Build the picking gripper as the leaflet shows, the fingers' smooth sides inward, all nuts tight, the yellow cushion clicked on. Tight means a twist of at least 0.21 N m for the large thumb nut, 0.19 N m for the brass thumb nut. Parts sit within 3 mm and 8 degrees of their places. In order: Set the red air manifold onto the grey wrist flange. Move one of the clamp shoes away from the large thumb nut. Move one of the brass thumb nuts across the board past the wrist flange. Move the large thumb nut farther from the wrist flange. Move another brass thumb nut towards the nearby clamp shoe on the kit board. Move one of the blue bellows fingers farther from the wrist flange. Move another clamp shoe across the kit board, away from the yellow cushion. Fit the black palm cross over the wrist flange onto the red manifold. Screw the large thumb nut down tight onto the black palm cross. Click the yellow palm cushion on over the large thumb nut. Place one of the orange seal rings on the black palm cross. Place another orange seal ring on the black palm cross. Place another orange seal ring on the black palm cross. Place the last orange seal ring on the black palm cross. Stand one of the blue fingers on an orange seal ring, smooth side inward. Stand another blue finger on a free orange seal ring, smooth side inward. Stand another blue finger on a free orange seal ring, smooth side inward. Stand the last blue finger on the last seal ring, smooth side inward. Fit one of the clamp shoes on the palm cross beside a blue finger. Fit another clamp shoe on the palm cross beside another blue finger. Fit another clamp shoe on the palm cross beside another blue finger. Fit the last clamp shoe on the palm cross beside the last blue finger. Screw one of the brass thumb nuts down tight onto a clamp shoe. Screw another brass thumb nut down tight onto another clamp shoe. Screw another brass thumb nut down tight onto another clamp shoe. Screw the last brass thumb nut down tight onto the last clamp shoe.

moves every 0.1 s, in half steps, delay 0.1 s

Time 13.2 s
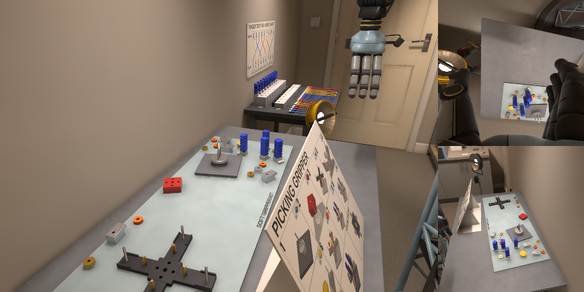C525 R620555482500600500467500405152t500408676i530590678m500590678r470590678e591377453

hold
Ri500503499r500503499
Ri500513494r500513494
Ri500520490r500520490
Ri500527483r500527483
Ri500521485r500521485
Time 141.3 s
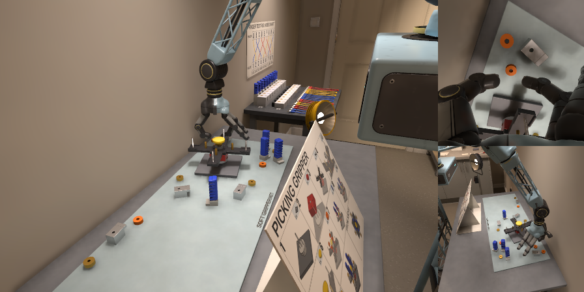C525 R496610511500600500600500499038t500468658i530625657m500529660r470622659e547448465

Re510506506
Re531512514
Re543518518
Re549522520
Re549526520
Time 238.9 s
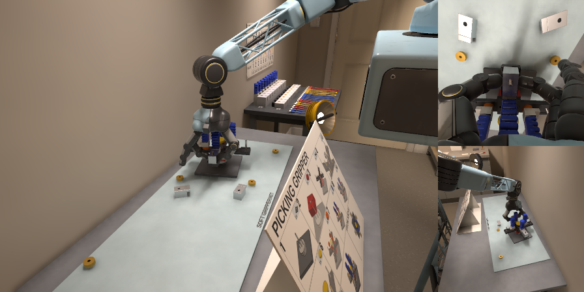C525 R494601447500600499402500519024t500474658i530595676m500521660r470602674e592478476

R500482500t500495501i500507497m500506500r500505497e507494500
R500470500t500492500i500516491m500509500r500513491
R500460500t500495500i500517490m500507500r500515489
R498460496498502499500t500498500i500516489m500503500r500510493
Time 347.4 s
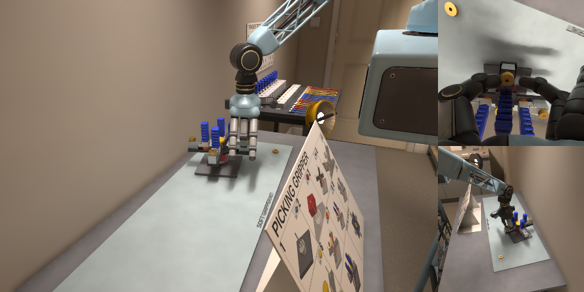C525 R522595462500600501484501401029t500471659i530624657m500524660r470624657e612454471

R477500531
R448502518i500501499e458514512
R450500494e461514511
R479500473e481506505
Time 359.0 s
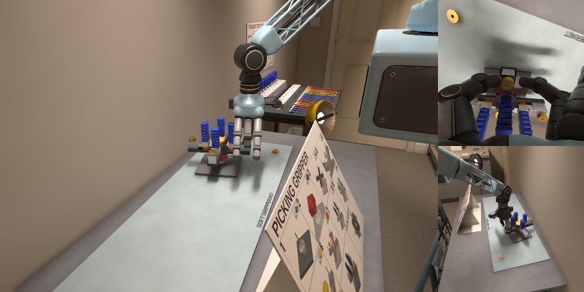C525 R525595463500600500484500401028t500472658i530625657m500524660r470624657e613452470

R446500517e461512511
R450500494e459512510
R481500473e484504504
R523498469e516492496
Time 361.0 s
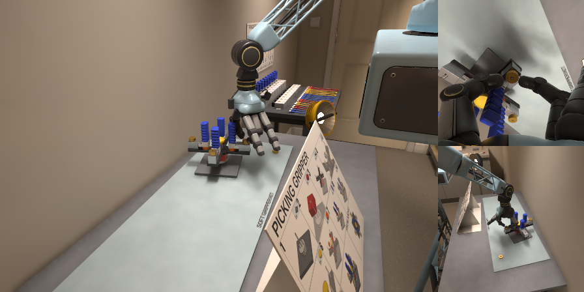C525 R522593464500600500548500412023t500476658i530625657m500523660r470624657e609449470

R498500499500500500500t500503500m500498500
Rt500503499m500500499
Rt500504499
R500500500t500504500
hold
Rt500499500
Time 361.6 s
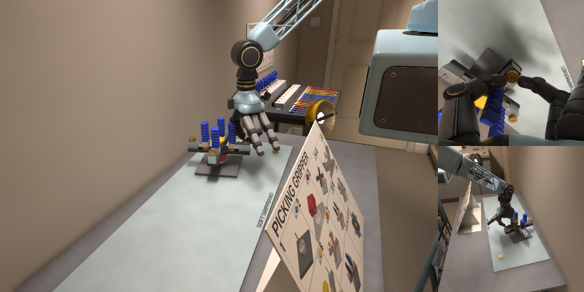C525 R521593464500600500548500412017t500481658i530625657m500522660r470624657e609449470

Rt500504496i500496504m500489495r500496503
Rt500510493i500493506m500481490r500493506
Rt500514491i500493506m500476486r500492506
R500500500500520500500i500492506r500492506e504504500
R500500500500554500500t500515491i500492506m500476486r500492506
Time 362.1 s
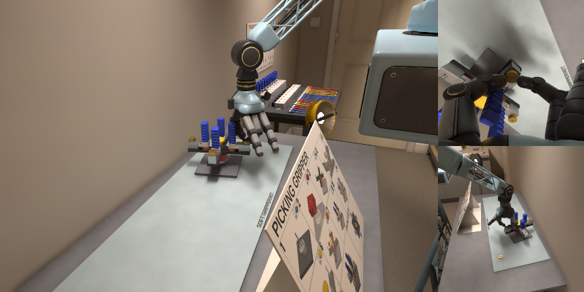C525 R521593464500600500548500412017t500481658i530619662m500521660r470618662e609449470

R500500500500578500500i500492506r500492505e506508501
R500500500498584499500i500492505r500492505
R498500499497584501500i500492505r500492505e509510501
R500500500500584500500i500492505r500492505e509512501
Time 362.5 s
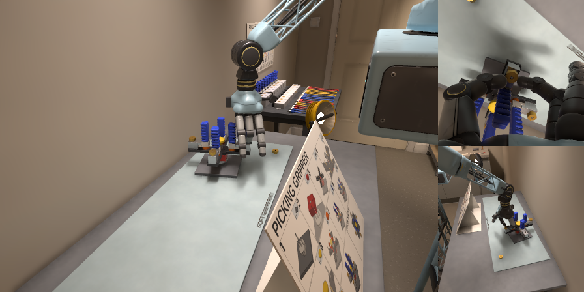C525 R521593464500600500504500400016t500481658i530610669m500520660r470608669e610450470

R503500499500564500500i500492504m500477487r500492505
R501500498500532500500i500494503r500492504
hold
Ri500495502
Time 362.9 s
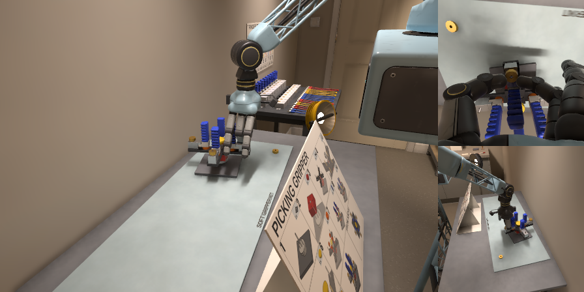C525 R521593464500600500461500408015t500481658i530600674m500519660r470599675e611452471

R501500498t500514491i500496502m500479487r500498501
Rt500507496i500499500m500489495r500499500
Rt500499500i500503499m500499500r500501500
Rm500501500
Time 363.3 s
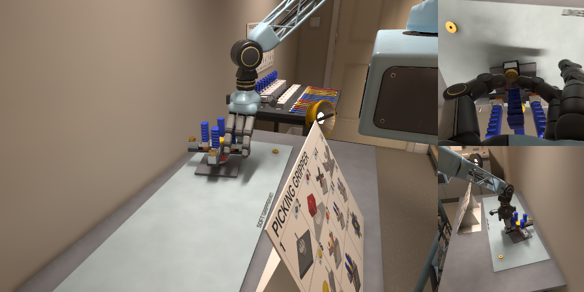C525 R521593464500600501461501408015t500480658i530596676m500519660r470595676e611452471

Rt500499500
Rt500499500m500502500
Rt500498500m500503500
Rt500493500i500505497m500506500r500505497
Rt500492500i500515491m500507500r500515491
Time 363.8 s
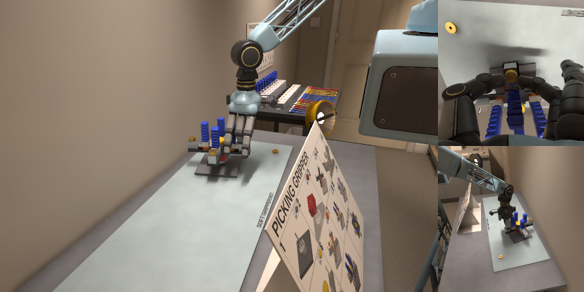C525 R521593464500600500461500408019t500479658i530600674m500521660r470597676e611452470

Ri500516490m500504500r500517490
Ri500515489r500516489
Ri500511491r500513490
Rt500499500i500508493r500510492
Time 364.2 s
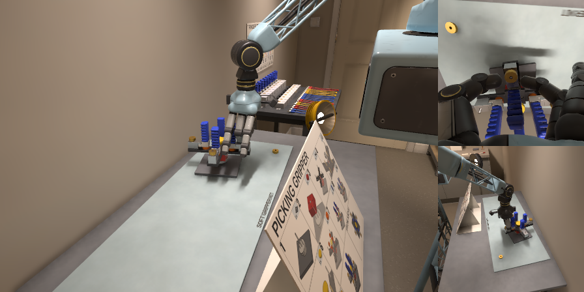C525 R521593464500600500461500408031t500472658i530617663m500526660r470616664e611452470

Ri500505496
Ri500503498r500503497
R500500500500484500500r500501499
R500500500500460500500e496496500
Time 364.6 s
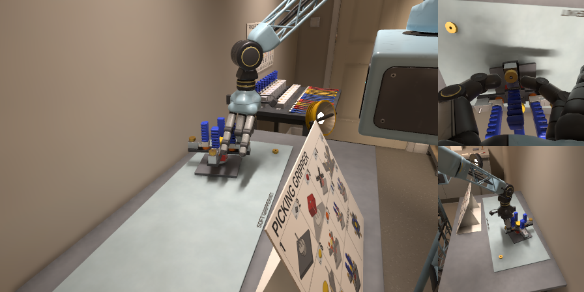C525 R521593464500600500462500408032t500471658i530625657m500526660r470624658e611452470

R502500501500442500500
R503500499500436500500t500501500e498496499
R503498499500452500500t500504500m500496500
R501500498500478500500t500505500m500495500
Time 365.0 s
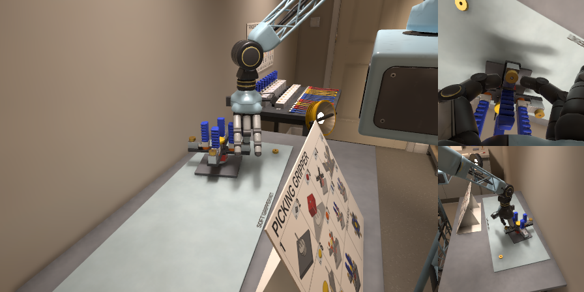C525 R522593464500600500501500400031t500471658i530624657m500526660r470625657e610450470

Rm500495500
R500500500500500500500t500503500m500495500
Rt500503500m500495500
Rt500503500m500495500
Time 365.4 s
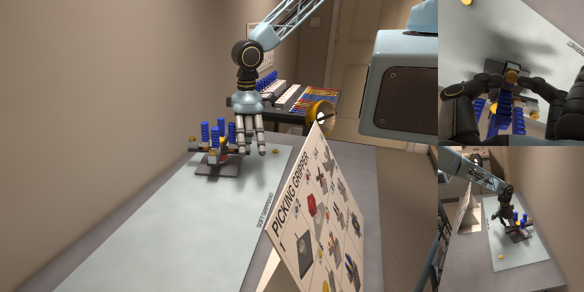C525 R522593464500600500506500400021t500476658i530624657m500521660r470625657e610450470

Rt500504500m500500499
Rt500504499
Rt500504499
Rt500504500
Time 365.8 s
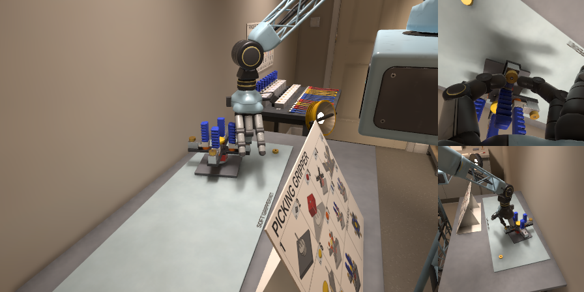C525 R522593464500600500506500400017t500480658i530624657m500521660r470625657e610450470

Rt500499500m500499500
Rt500504497i500498502m500489495r500496503
Rt500510493i500494505m500480489r500493506
Rt500514491i500491508m500476486r500492506
R500500500500514500500i500492507r500492506
R500500500500536500500t500515491i500492506m500475486r500492506e502508501
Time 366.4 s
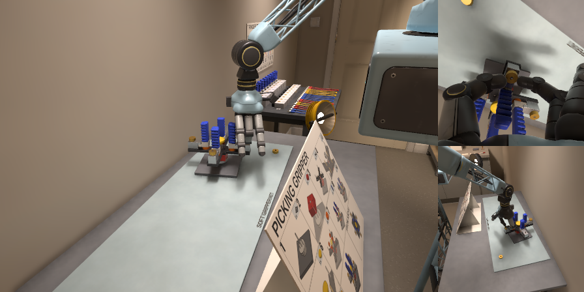C525 R522593464500600500506500400017t500480658i530619662m500521660r470618662e610450470

R500500500500554500500i500493505r500492505
R500500500500560500500i500495503r500492505e504508500
R500500500500546500500r500492505
Ri500502499r500492505
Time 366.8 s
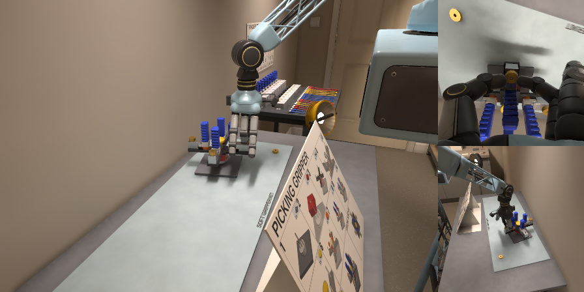C525 R522593464500600501474500403016t500480658i530607671m500520660r470608669e611451470

Rr500492505
Ri500504497m500477486r500492504
Rt500514491m500478487
Rt500507496i500501500m500489495r500499500
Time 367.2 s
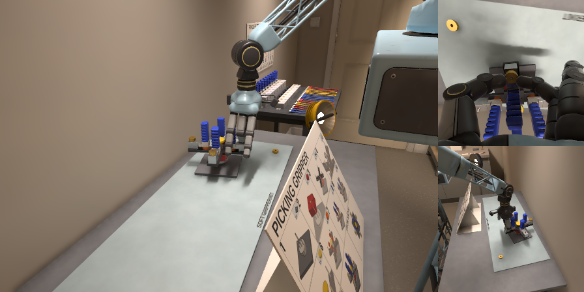C525 R522593464500600501465501406015t500481658i530606672m500519660r470599675e611451470

Rt500499500i500502499m500499500r500504498
R499498502m500501500r500505498
R499498502500502500500t500499500
R500498500t500498500m500502500
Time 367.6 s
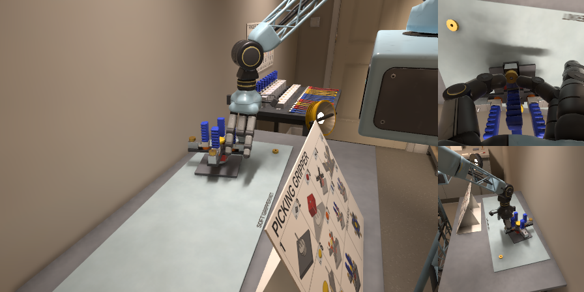C525 R522593464500600500465500406016t500480658i530606672m500520660r470600674e611451470

R501498498t500497500m500502500
R501484498t500493500i500505497m500505500r500506496
R500462500t500492500i500512492m500506500r500514491e510474492
R498440499t500494500i500510493m500504500r500516489e515460486
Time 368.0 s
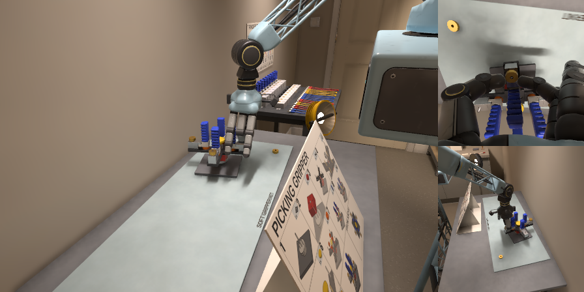C525 R522592464500600500464500407022t500477658i530607671m500522660r470603673e611450470

R498428499t500500499m500499500r500514490e516450481
R508426507498510499500t500499500i500509493m500501500r500510492e521444477
R522428518498528499500t500497500m500503500r500507495e533446473
R537440531498554499500e542454472
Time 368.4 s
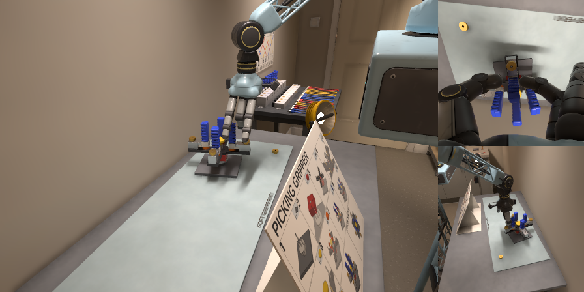C525 R522578465500600501462501407029t500473657i530618663m500525660r470620660e615440466

R552458545499576502500i500505496r500502498e549460469
R560480552499588502500e549472473
R563498554498592499500e543484479
R562514556498592499500e534496485
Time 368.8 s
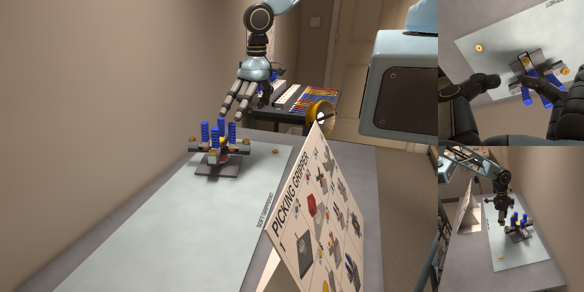C525 R532569473499600500423500436035t500470658i530623658m500529660r470624657e624432460

R562530556500590500500e528504491
R563546554500590500500e524516498
R563560554500590500500e519528504
R556574547500580500500e513540510
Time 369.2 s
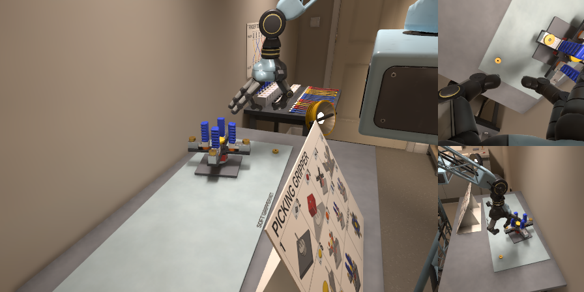C525 R545575484500600500400500496035t500470658i530625657m500529660r470624657e630433458

R544582536500562500500e507548516
R524586522500538500500e497554521
R509588508e487558525
R500584500503502499500e486560524
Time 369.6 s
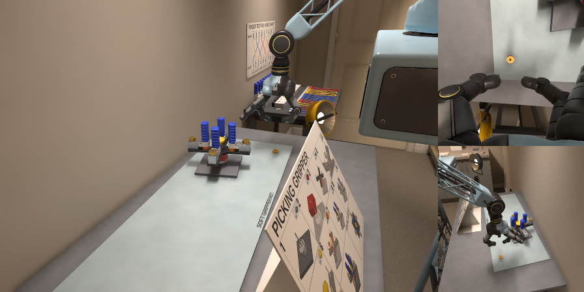C525 R554591492500600499409500541036t500470658i530625657m500529660r470624657e632442461

R499578497
R498566499
R498554499
R498534499e496526507
